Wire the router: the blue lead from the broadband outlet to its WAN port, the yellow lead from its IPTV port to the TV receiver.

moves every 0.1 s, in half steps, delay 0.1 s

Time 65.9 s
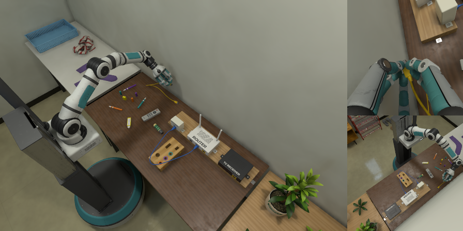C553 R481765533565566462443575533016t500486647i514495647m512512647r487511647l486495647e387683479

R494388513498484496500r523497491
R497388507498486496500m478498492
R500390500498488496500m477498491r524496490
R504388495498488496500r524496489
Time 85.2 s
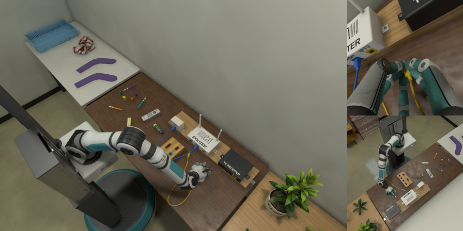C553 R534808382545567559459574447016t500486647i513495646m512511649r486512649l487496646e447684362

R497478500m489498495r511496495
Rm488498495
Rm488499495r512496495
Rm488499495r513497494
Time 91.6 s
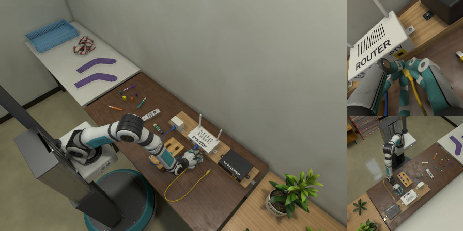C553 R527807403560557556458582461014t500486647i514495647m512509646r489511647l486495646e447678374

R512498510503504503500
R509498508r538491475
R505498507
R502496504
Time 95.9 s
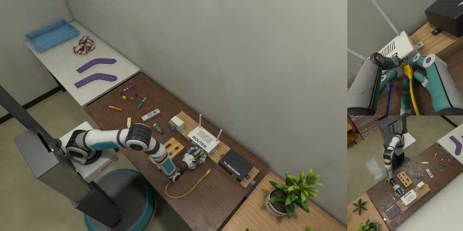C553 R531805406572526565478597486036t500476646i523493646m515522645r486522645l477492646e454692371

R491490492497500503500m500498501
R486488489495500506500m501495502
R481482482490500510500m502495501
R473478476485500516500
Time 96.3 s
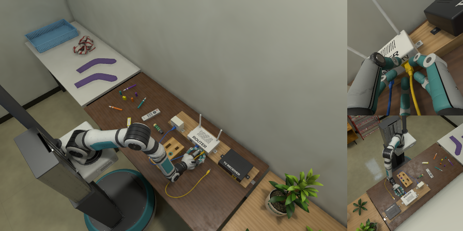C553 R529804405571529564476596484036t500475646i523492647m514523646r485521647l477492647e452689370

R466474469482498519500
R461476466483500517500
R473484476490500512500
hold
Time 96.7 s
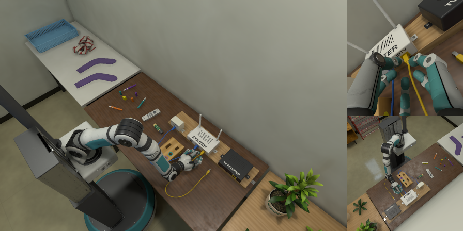C553 R522800398567544560465590473034t500475646i523492647m515521647r485521647l477492647e445677368

hold
hold
R497498500
hold
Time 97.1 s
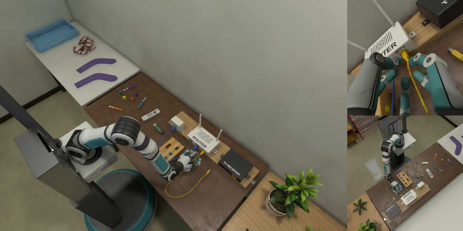C553 R521800397565547560462588472034t500475646i523492647m515521647r485521647l477492647e444675368

hold
R497498500
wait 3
R495482475505500504500i498500499m499499499r501498499l501501499
R495468447509500508500t500504498i494502497m496495497r504494497l506502497
R511472424514496511500t500501500i499500500m499499500r501499500l501500500
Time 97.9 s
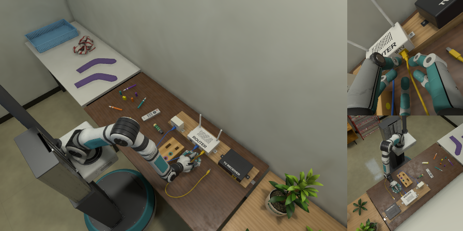C553 R520798394564547561461588474033t500475646i523493646m515520646r486520646l477493646e443675367

R529486417515490517500t500501500i498501500m499499500r501498500l502500500
R539498418509484520500t500504498i494502497m496495497r504495497l506502497
R540506422502482523500t500500501i502500501m500501501r499501501l499500501
R542514423495482525500l497499502
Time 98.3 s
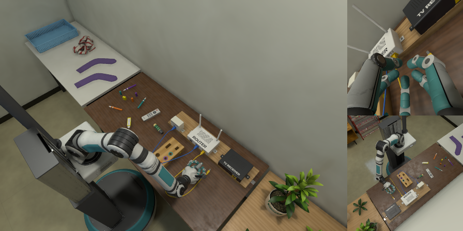C553 R526795377553549569452584477023t500479645i518494644m511516644r489515644l482494644e442678356

R541522425490484525500
R531534440487488523500t500499500i502499501
R520542460489492517500
R508528481494496511500
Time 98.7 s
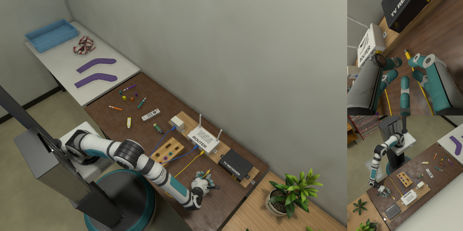C553 R534802362535562570441573466030t500477647i522493647m513519646r487518647l478493647e446690350

R501508493497500503500
hold
hold
R517506532
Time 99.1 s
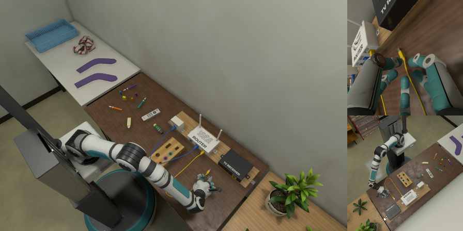C553 R534805361533564570439571464031t500477646i522493647m513519646r487519647l478493647e447694349

R535516562500502500500
R542522575500502500500
R538520567501504498500
R523520542
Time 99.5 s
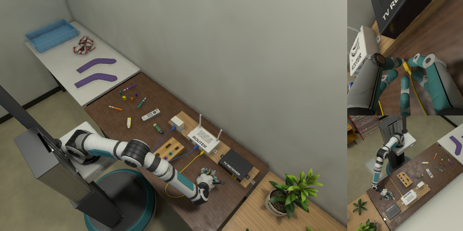C553 R542808373534564569439571465031t500477646i522493647m513519646r487519647l478493647e451697354

R507520516
R500514503
R499510502
R495504503
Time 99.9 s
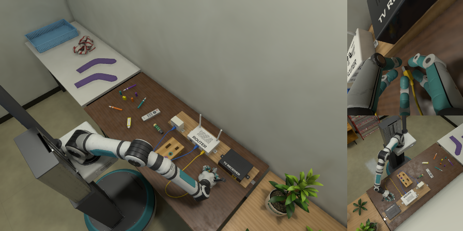C553 R544812377535563569438571466030t500477646i522493647m513519646r486517646l478493647e453701357

R491502508m501500500r501504501
R488502508r500505501
R488502508498500499500r500506502
R488502508495500496500m500502501r500507502
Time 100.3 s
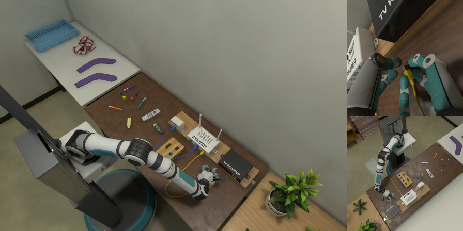C553 R543813378535563569439571466028t500477646i522493647m514517646r487515645l478493647e453701357

R487502510495500493500r499508502
R484502510490500490500r499509503
R484502510486500486500m500502501
R484504510484500482500r501507502
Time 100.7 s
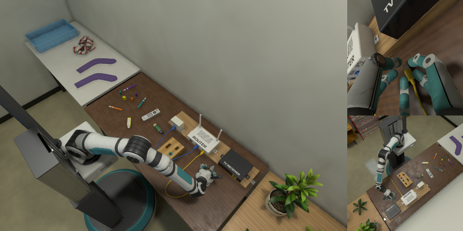C553 R541813379539565565443573462031t500477646i522493647m514518647r485520647l478493647e452697359

R484504510482498480500m500503500
R484504510482500480500r502502500
R484504510484500482500t500501500i498501500m499502500r500499500l502501500
R488504508490500490500t500505500i495502500r499499500l505502500
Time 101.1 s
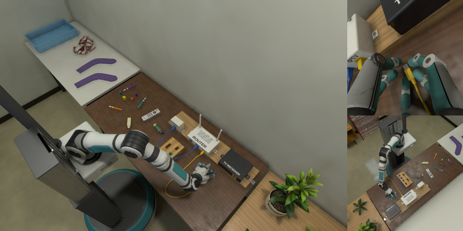C553 R539814381548566557453575453032t500477646i522493647m515519646r487521647l478493647e451691362

R492504506m499501500
R495504503t500505500i495502500r499501500l505502500
R495504503t500505500i494502500l505502500
R495504503t500505500i494501500l506502500
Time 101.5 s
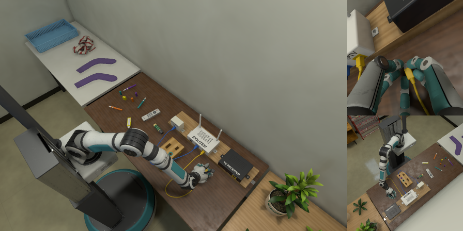C553 R538815382550567555455574450026t500482647i517495647m516518646r487517646l483495647e450689363

R493504505t500505500i494502499l506502499
Rt500505500i494502499l506502499
Rt500505500i494502500l506502500
R495502503t500505500i495501500l505501500
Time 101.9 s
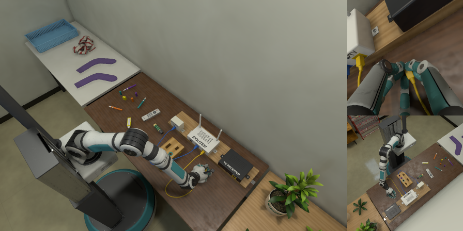C553 R537815382550567555455574450022t500488647i511497647m517517646r487517645l489497647e450689363

R495498503t500497500i501499500m491494501r505495502l499499501
R496486505t500496499i504498499m490493501r506494502l496497499
R497474503501500498500m489493500r507493501
R497460500m490494497r508494498
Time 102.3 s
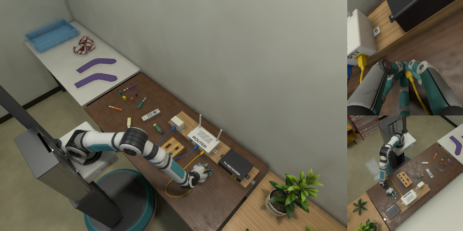C553 R537813383550567555455574450019t500486647i512497647m513513649r487514649l488497647e450688363

R497454500m490496496r509494497
R498454499m489497496r510495496
R497464500m489498495r510495495
R498478499m489498495r511496495
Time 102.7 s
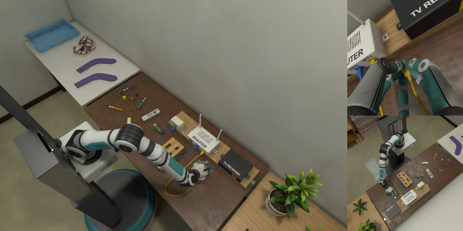C553 R537805382550567555456575450016t500485647i514496647m512510649r486511649l486495647e447682364

Rm488498495r512496494
Rm488499495
Rm487499495r513497494
Rm487500495r513497494
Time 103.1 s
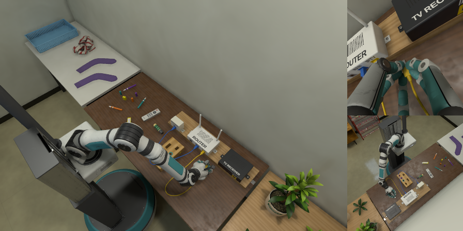C553 R537803382550567555456575450016t500485647i514496647m512510647r486510648l486495647e446680364

R497496500m486500495r514497493
R505482491501502498500r515497493
R515462479503504497500m485500495
R529448462504508495500m485501495r516497493
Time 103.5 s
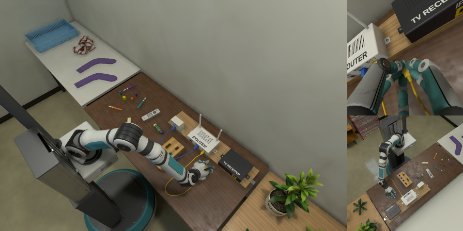C553 R538801381551566555456575451016t500485647i514496647m512510647r486511647l486495647e446680364

R540444450505508494500m484501495r517497493
R549458440505508494500m484501494r518497493
R554480433505506494500m483500494r519497493
R556504432502504494500
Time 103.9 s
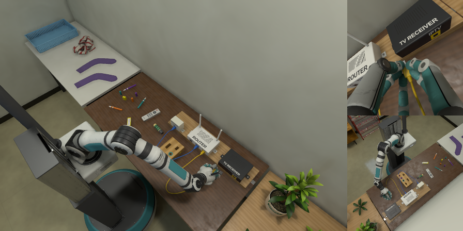C553 R548791370557562554456578456016t500485647i514496647m512511647r487511647l486495647e444679360

R553524435502504494500m482500494r520497492
R552542449m481500494r521496492
R552558468501500496500r522496492
R547556490501498496500m480500493r522496491
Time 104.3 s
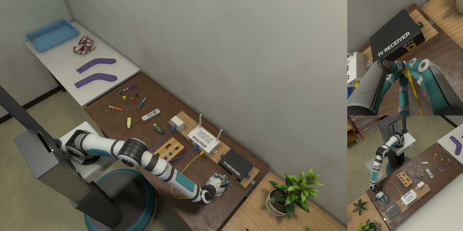C553 R560798357559559555458581459017t500485647i514496647m512512647r487512647l486495647e449693353

R538544508501498496500r523496490
R524524512m478499492r524496490
R509508508501500498500r524496489
Rm477499492r525495489
